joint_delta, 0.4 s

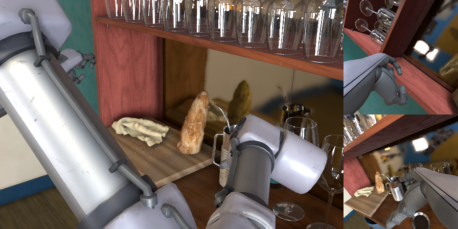R joints -13 51 117 76 -30 31, 482 -306 1133, 21 79 -58, 98 -15 15, 96, tips 15 -12 123, 26 105 124, 5 106 125, -16 106 122, -40 102 103. L joints 9 11 95 8 -10 -14, 649 348 1156, 83 18 -52, -55 25 -79, 16, tips 15 -24 108, 23 -66 109, 5 -43 74, -11 -40 65, -27 -37 59. Torso joints 638. Base. Camera -154 -600 1486, 74 56 -37, 60 -80 0

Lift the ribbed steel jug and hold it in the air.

R564361356748528258500 L507423388508800364501t500499500i500498501m500499501r500500500l500500500 B500500500
